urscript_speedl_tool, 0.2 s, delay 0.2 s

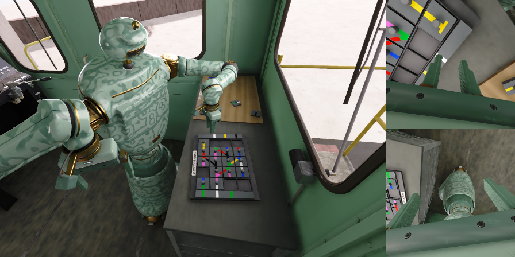R -247 412 249, 0 100 1, -96 1 -28, 110. L 54 593 619, 0 100 -1, -35 1 94, 30. Base. Camera 662, -3 69 72, 100 5 0

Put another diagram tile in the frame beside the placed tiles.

speedl(in_tool([0.000, 0.000, 0.000, 0.00, 0.00, 0.00]), a=5) # right
rq_move(0) # right
speedl(in_tool([-0.174, 0.139, -0.004, -0.01, -0.01, 0.19]), a=5) # left
rq_move(186) # left
set_base([0.000, 0.000, 0.00])
